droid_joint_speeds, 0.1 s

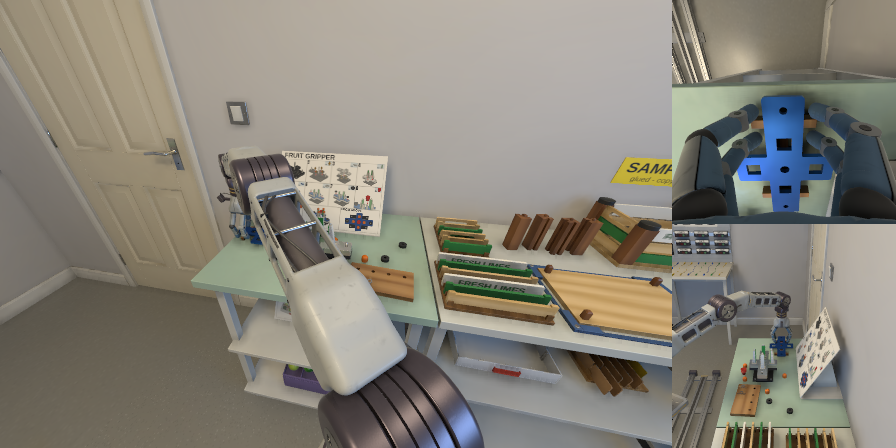R joints 22 66 39 0 75 42, 1032 -287 23, 0 1 -100, 44 -90 0, 55, tips 19 -35 147, 18 36 147, -18 35 147, -18 -35 147. Torso joints 315. Base. Head -52 31. Camera 295 119 511, 52 -68 -51, -79 -61 0

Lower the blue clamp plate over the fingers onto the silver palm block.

[0.00, 0.00, 0.00, 0.00, 0.00, 0.00, 0.65, 0.000, 0.031, 0.000, 0.000, -0.036, 0.000, 0.000, -0.036, 0.000, 0.000, 0.036, 0.000, 0.000, 0.000, 0.000, 0.00, 0.00, 0.00]
